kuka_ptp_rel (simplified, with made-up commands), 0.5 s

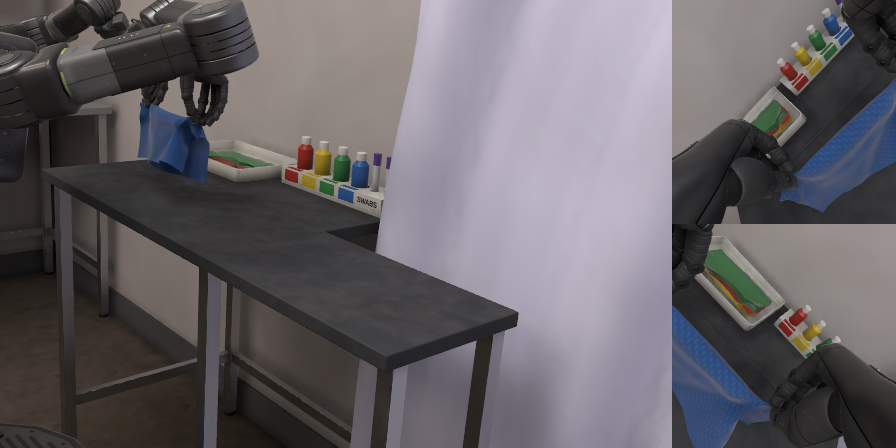R joints 125 47 -96 126 77 -77 71, 449 -121 181, 0 0 -100, 98 20 0, 0, tips 15 38 123, 21 50 125, 5 48 123, -12 47 122, -28 49 109. L joints 103 32 -69 123 69 -100 71, 441 65 190, 0 3 -100, -98 22 1, 0, tips 17 -47 125, 21 -61 125, 3 -52 128, -13 -49 122, -27 -51 109. Torso joints 192. Base. Camera -429 -1458 445, 66 69 -28, 74 -67 7

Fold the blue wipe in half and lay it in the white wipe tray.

SET_base({forward 4.7, left 106.1, turn_left 0.13})
